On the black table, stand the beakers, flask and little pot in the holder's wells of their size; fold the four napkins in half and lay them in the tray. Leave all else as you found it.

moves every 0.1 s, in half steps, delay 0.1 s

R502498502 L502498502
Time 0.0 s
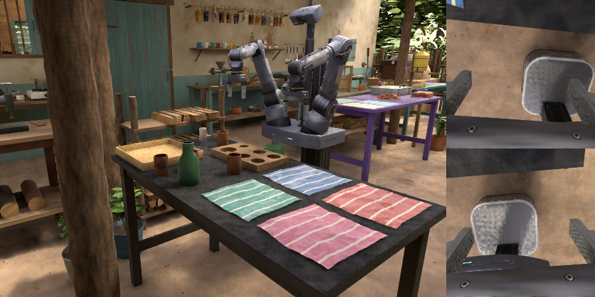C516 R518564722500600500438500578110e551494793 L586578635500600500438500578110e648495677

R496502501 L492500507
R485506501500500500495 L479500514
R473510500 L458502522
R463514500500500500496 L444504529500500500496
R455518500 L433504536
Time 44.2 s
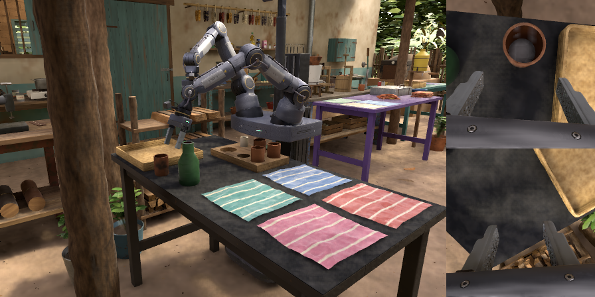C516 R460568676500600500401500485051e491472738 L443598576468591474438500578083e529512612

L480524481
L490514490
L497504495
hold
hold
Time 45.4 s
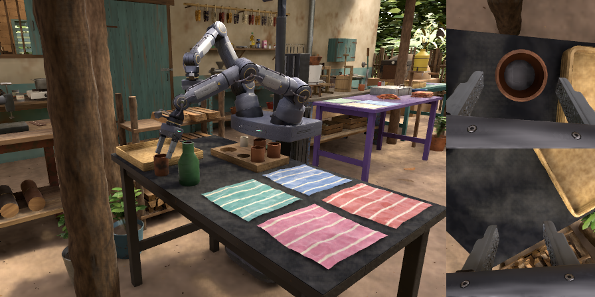C516 R460568676500600500401500485051e491472738 L437607571467591474438500578083e524524611

L490530492
L491524494500500500497
L495514497
L500506500
L502500500
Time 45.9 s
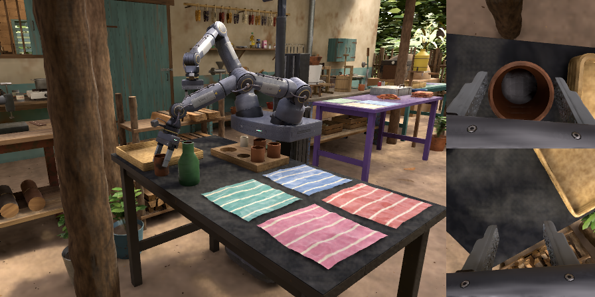C516 R460568676500600500401500485051e491472738 L434614569467591474438500578074e522532611

hold
L502498500500500502494
hold
L504498501500500500494
hold
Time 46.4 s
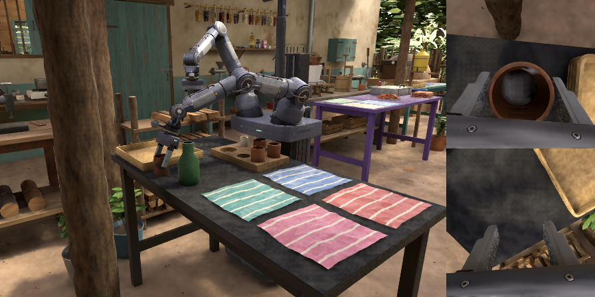C516 R460568676500600500401500485051e491472738 L434614569467591474438500578063e522532611

L502498500500500500494
hold
L502498500500500500494
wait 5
L504498501
hold
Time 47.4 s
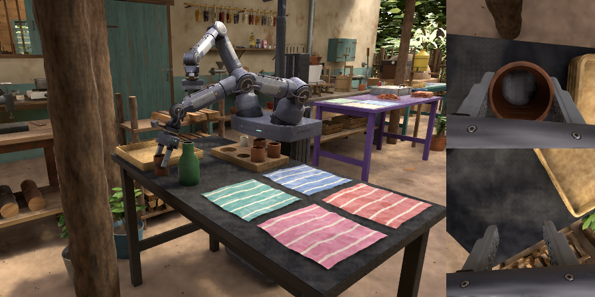C516 R460568676500600500401500485051e491472738 L434614569467591474438500578059e522532611

hold
L506484501
L507466504
L509442506
L516434510
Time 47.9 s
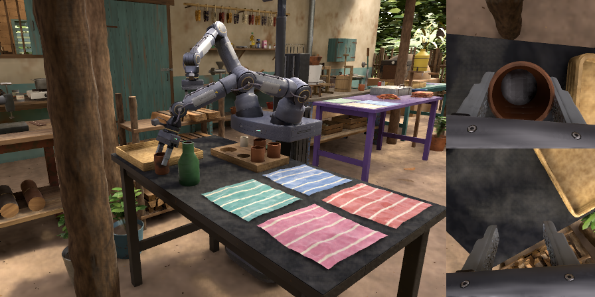C516 R460568676500600500401500485051e491472738 L435610570467591474438500578059e523526611

L539438519e534424495
L565458531
L580476536
L584490537
L586496537
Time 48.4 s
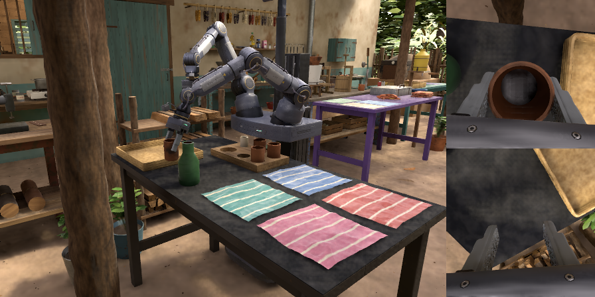C516 R460568676500600500401500485051e491473738 L449599576467591474438500578059e534504612

L588496538
L588496538
L588496538
L586496539
L586496539
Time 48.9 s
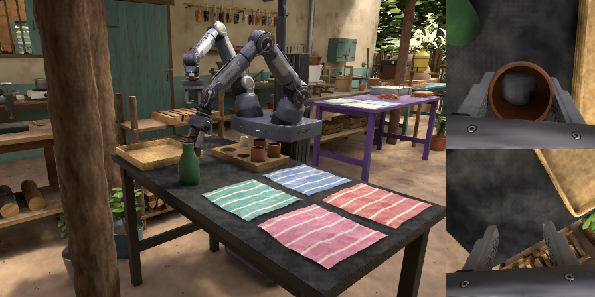C516 R460568676500600500401500485051e491473738 L472598586467591474438500578059e545488619

L586496537
L588496538
L584494537
L584496537
L586496537
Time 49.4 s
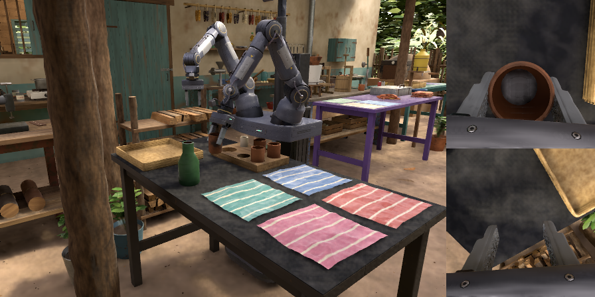C516 R460568676500600500401500485051e491473738 L494597596467591474438500578059e553477630

L586496537
L586500537
L584506535
L572514526
L553522518e461512547
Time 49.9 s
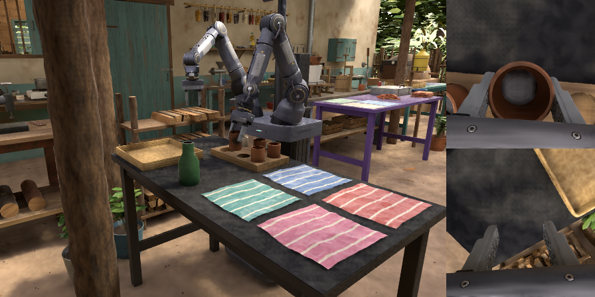C516 R460568676500600500401500485051e491473738 L517598606467591474438500578059e556473645

L531526509e449522534
L513524505e453524518
L504514501e474516505
Le490506500
hold
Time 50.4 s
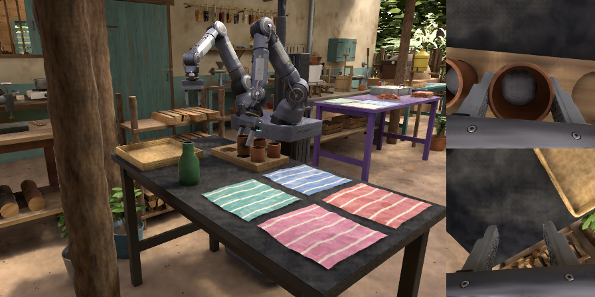C516 R460568676500600500401500485051e491472738 L522603608467591474438500578059e546477650

hold
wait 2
L502500502
L500500502
hold
hold
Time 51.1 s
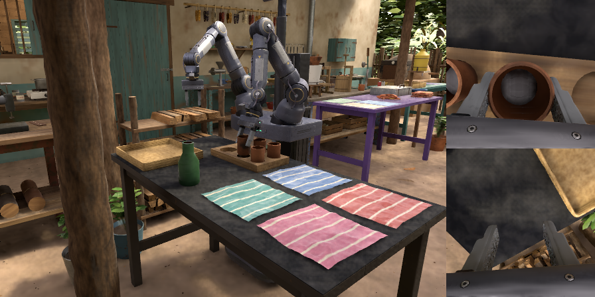C516 R460568676500600500401500485051e491472738 L522604608467591474438500578059e546477650

hold
L504504501
L503508503
L502512502
L502514500
L502516500
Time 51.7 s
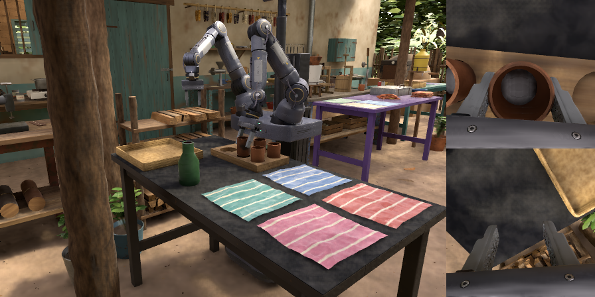C516 R460568676500600500401500485051e491472738 L522606608467591474438500578059e542480651

L502518500
L502516500
L502514500
L502512500
L502508500
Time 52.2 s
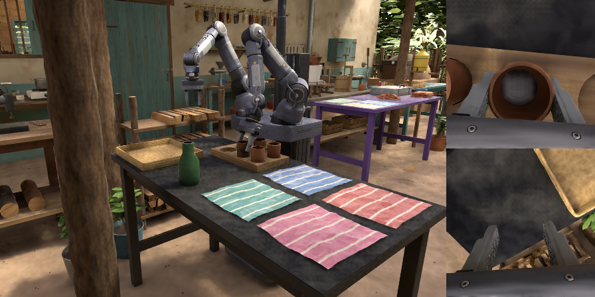C516 R460568676500600500401500485051e491472738 L522611608467591474438500578059e535485652

L502504500
hold
hold
L502500500500500500511
hold
hold
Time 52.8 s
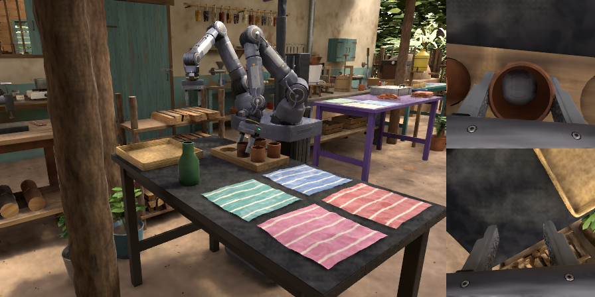C516 R460568676500600500401500485051e491472738 L522611608467591474438500578059e534486652

hold
hold
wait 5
L502492500
L504478501
L505462503
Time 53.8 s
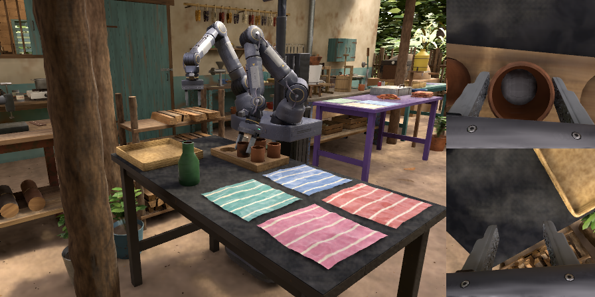C516 R460568676500600500401500485051e491472738 L522610608467591474438500578070e537484652

L505448503
L505436503
L500428498
L491434486502500498500
L473448465503500495500
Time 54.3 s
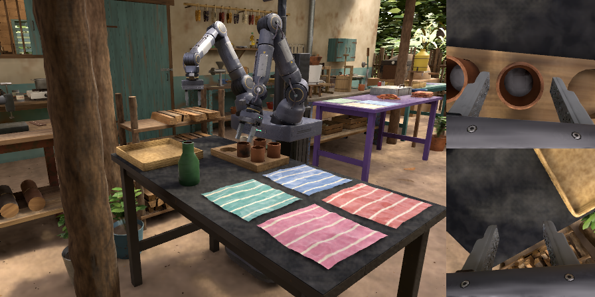C516 R460568676500600500401500485051e491472738 L522595608467591474438500578070e565469643

L462462449503500495503
L455472443505500495500
L455478445506500493500
L453480445506500493500
L453480445505500495500
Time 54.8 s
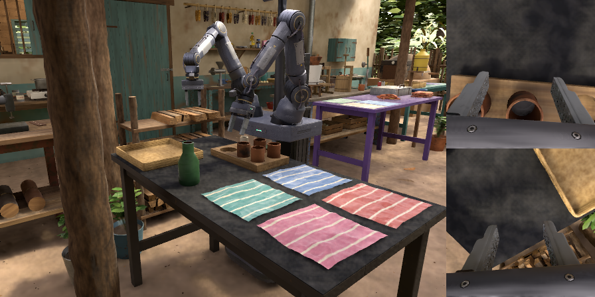C516 R460568676500600500401500485051e491472738 L511586594472594478438500578073e575472623

L455482445505500495500
L455480445503500495500
L453480445503500495500
L453480445505500495503
L453482443506500493500
